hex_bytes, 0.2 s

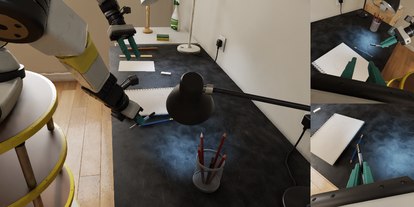R -37 528 726, 39 79 47, 78 -1 -62, 9. L -79 399 1009, 45 64 -63, -78 -6 -62, 36. Camera 613, 2 53 85, 100 -4 0

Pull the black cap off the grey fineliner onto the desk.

8E96E38539A37FD600FFF7A187790B6E7764954AC7
